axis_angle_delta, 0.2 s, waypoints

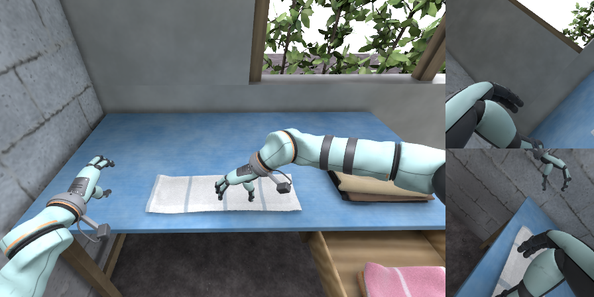R 515 -35 911, 1 4 -100, 9 100 4, 70, tips 12 -2 105, 18 80 106, 3 81 105. L 509 284 991, 71 0 -70, -70 0 -71, 54, tips 13 -6 105, 18 -73 105, 3 -73 105. Base. Head 0 31. Camera 140 -1 1379, 78 0 -62, 0 -100 0

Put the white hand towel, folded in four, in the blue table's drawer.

right position: 0.5 0.1 -0.3; rotation: -0.09 0.99 0.13 0.3; gripper: 7.0; thumb: 0.0 0.1 0.0; middle: 0.0 0.0 0.0
left position: 0.5 0.1 -0.3; rotation: -0.08 1.00 0.00 0.3; gripper: 5.4; thumb: 0.0 0.0 0.0; index: 0.0 0.0 0.0; middle: 0.0 0.0 0.0
base: 3.7 0.3 -0.1
